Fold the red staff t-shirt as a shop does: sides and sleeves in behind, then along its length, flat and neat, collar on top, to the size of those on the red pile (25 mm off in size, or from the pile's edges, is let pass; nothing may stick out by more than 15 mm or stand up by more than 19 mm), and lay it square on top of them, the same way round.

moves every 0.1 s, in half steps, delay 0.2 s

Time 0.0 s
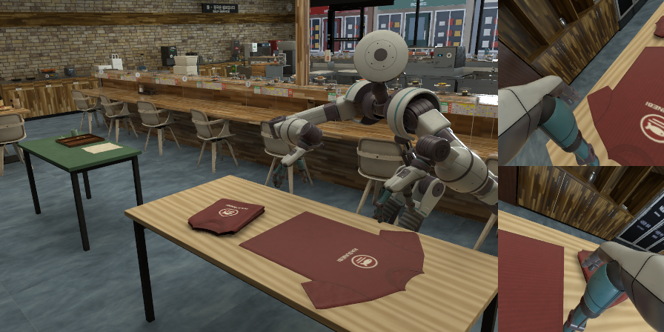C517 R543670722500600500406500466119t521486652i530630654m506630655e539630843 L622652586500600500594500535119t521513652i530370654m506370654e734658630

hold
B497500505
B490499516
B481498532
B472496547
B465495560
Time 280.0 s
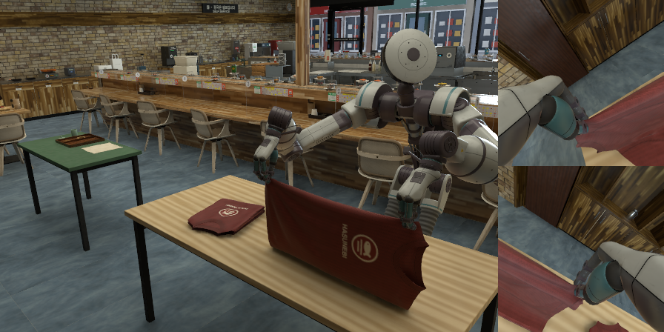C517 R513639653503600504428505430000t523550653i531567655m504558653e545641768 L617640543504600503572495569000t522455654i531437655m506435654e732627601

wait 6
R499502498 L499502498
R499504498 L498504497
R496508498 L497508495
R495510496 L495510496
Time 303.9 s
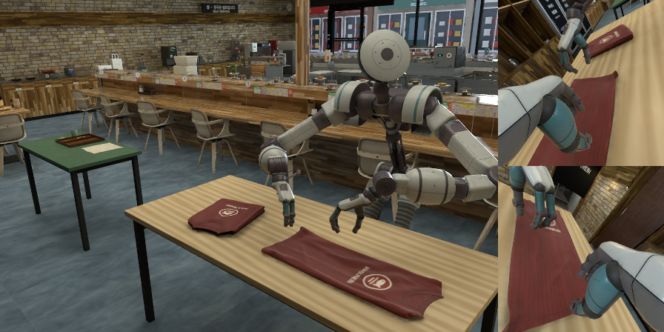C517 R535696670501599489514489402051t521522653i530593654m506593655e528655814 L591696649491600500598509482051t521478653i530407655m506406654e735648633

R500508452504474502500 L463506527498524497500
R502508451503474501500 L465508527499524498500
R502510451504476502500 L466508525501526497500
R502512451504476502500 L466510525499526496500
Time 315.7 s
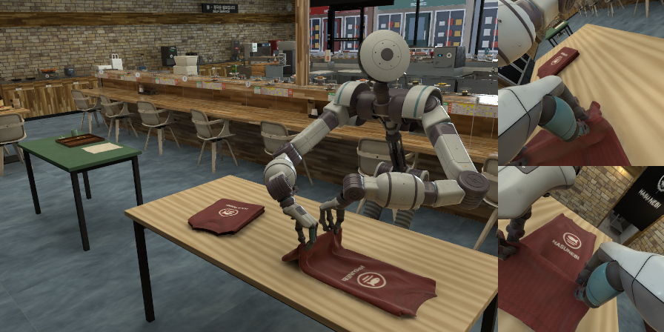C517 R550698622501600498570498428001t521546653i529568655m507567655e541647750 L581698653502600499569498428000t522458654i531437655m507437655e707650629

R519474481498500497500 L519472481496500498500
R517472479496500498500 L519474481496500498500
R519474481496500498500 L520474480498500497500
R519474481 L519474481498500497500
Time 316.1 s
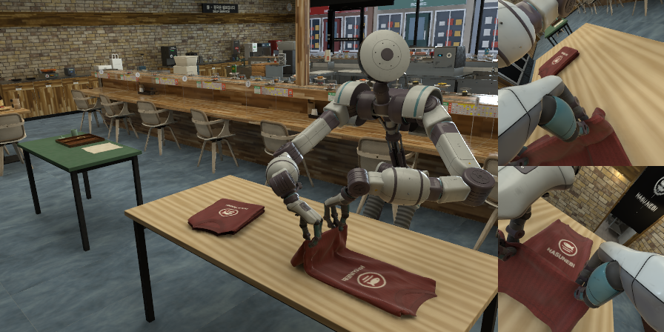C517 R554692617504600496569494428001t521546653i529568655m507567655e543645747 L586692648504600496569494428000t522458654i531437655m507438655e710646627

R519476481498500497500e503486486 L517476482498500497500
R515480483 L515480483498500497500
R511484488498500497500 L513482487
R511486491 L509488492499500498500
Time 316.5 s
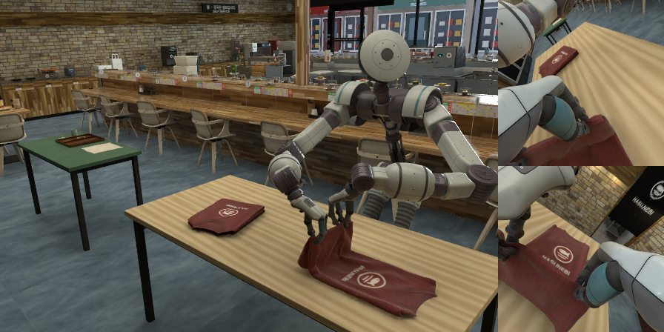C517 R558687614505600495569493428001t521546653i529568655m507567655e544643744 L589687645505600494569492428000t522458654i531437655m507438655e713642626

R507490493 L506492494499500498500
L502494496
Le502490496
L500500500
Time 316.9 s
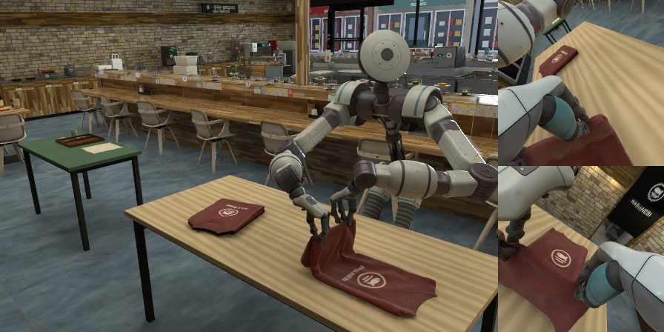C517 R559685612506600494569491428001t521546653i528568655m507567655e544642743 L591685643506600494569491428000t522458654i531437655m507438655e714641625

hold
R500500500
hold
hold
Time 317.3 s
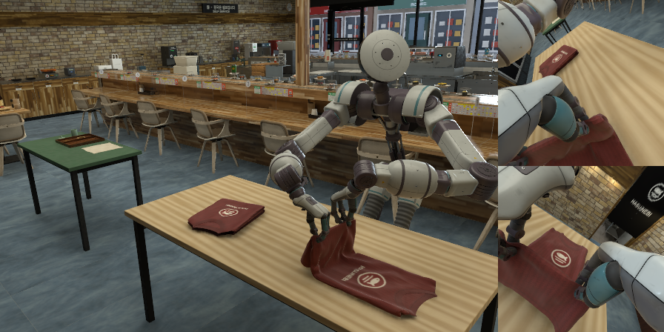C517 R559685613506600494569491428001t521546653i528568655m507567655e544642743 L591685643506600494569491428000t522458654i531437655m507438655e714640625

hold
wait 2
R498502501 L499502503
R498506504 L496506505
R494510506497500499500 L494510506497500499500
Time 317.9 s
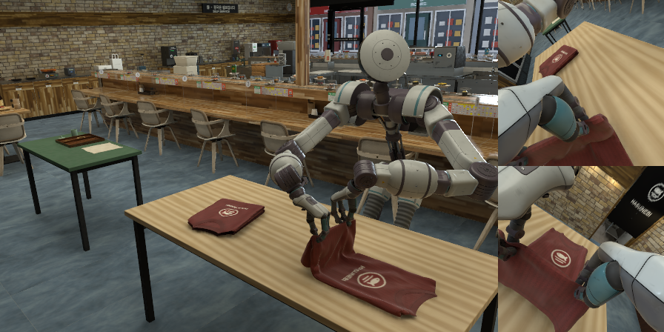C517 R559685613506600494569491428001t521546653i528568655m507567655e544642743 L591685643506600494569491428000t522458654i531437655m507438655e714640625

R491512508 L491512508
R487512513498500497500i500473488 L489512512498500497500
R484512515498500497500 L485512514498500497500
R481512519495500496500m500487493 L483508518495500496500
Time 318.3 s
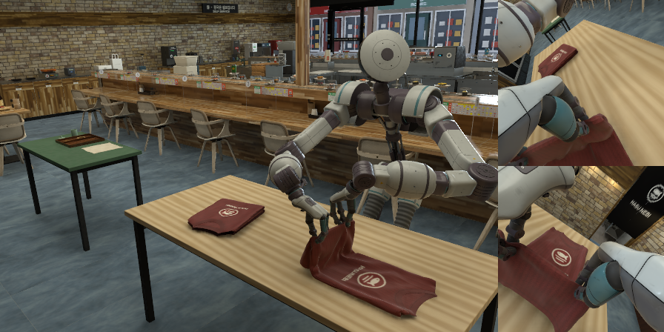C517 R558688614507599493569490429001t521546653i529568655m507567655e544644745 L589688645507599493569490429000t522458654i531437655m507438655e711641625

R480508520495500496500t505537483 L481506522495500496500
R478506521497500495500 L479506523495500496500
R478504521497500495500 L478506521495500496500
R481508522495500496500 L478506521495500496500
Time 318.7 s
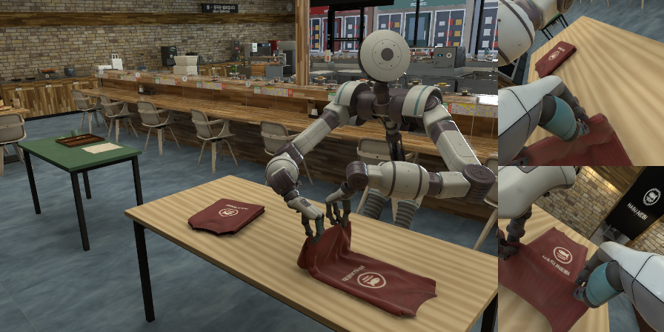C517 R554689618510599490569486429001t522546653i530567655m506566654e542647750 L585689649510599490569486429000t522458654i531437655m507438655e706643626

R480508520495500496500 L480508520495500496500
R478510521495500496500 L483510521495500496500
R481512519496500493500 L481512519494500494500
R483516518496500493500 L483514518494500494500
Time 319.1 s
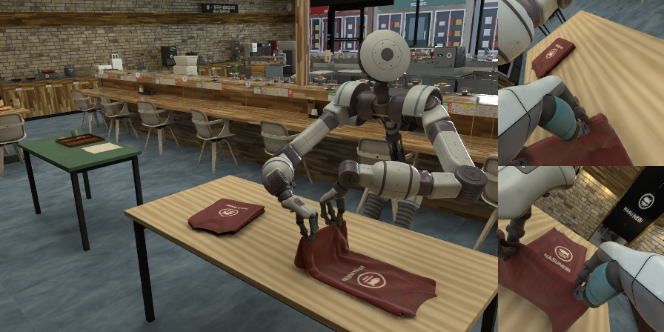C517 R550691622513598486568481429000t522546653i530568655m506566654e540650755 L581691653513598487568481430000t522458654i531437655m507438655e699644626

R482514516495500496500 L483514518495500496500
R487514516496500498500 L485512514497500495500
R489510512498500497500 L489510512498500497500
R493508507498500497500e495502510 L492508510497500499500
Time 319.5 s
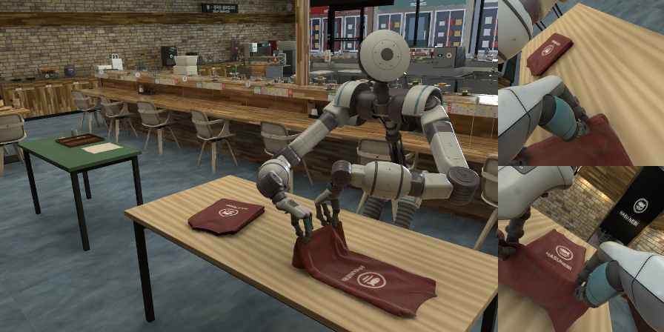C517 R546694626516597483568476430000t522546653i530568655m506566654e540654760 L578694657517597483568476430000t522458654i531437655m507438655e693645627

R494506506e495500508 L494506506497500499500
L498504504
hold
hold
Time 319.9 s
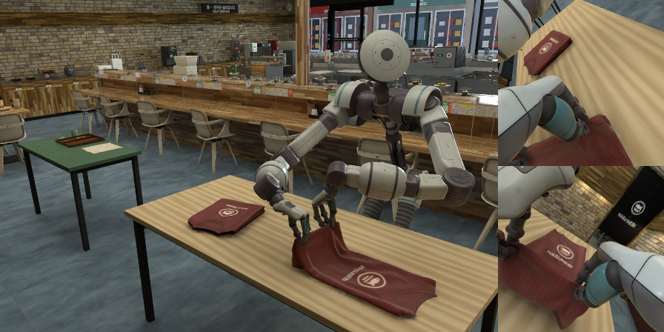C517 R545695627518597482567474430000t522546653i530568655m506566654e539654761 L576695658518597481567474431000t522458654i531437655m507438655e691646628

hold
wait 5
R498500501 L498500501
R493500507497500499500 L493500507499500498500
R484500515496500498500 L485500514
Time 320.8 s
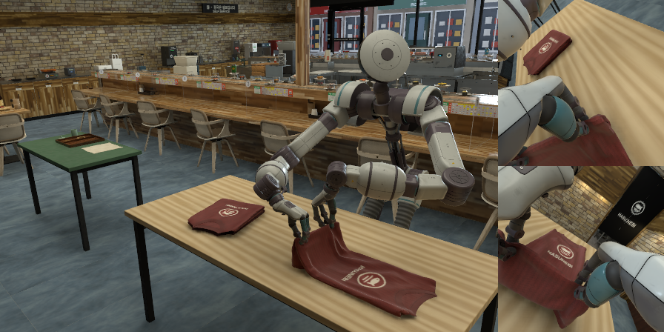C517 R545695628518597482567475430000t522546653i530568655m506566654e539654761 L576695658518597481567474431000t522458654i531437655m507438655e691646628

R478500521498500497500 L478498521498500497500
R478500524498500497500 L478498524496500498500
R478502524498500497500 L476500525496500498500e464496504
R478502524498500497500 L478502524498500497500
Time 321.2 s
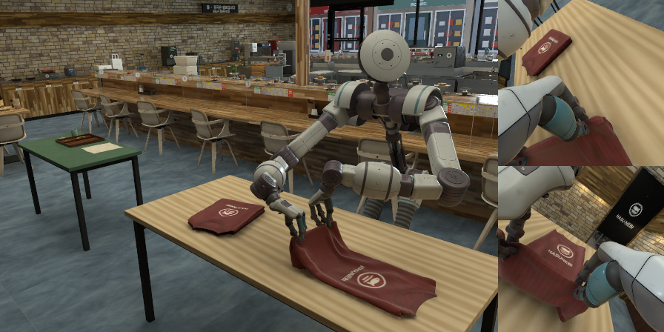C517 R541695631520596480567472431000t522546653i530568655m506566654e538655765 L572695662520596480567472431000t522458654i531437655m507438655e685646629

R478498521496500498500 L478500521498500497500
R483500518 L481500519496500498500
R489500512 L490498511
hold
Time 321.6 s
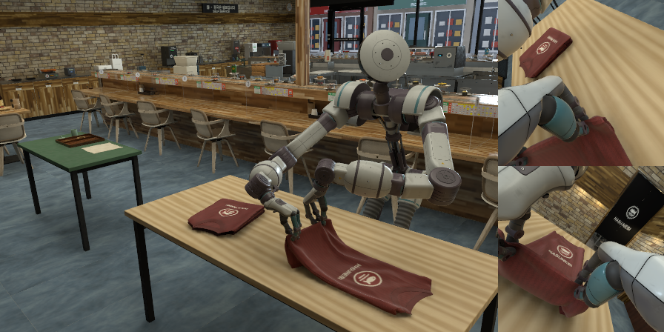C517 R536695636521595478566469431000t522546653i530568655m506566654e537657770 L568695667522595478566469432000t522458654i531438655m507438655e679646630

hold
hold
hold
L498500501
